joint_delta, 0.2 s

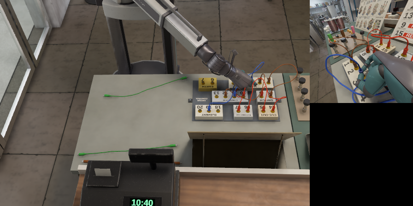R joints -49 73 205 49 -43 -4, 445 668 46, -55 45 -70, 72 68 -14, 0, tips 18 39 104, 19 60 104, 7 33 70, -8 29 64, -17 31 56. Torso joints 696. Base. Camera 1809 494 1484, -63 -15 -76, -13 99 -9

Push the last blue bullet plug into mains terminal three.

R500496502504502496501t500508495i501493496m500500500r499500499l501500501 B500500500
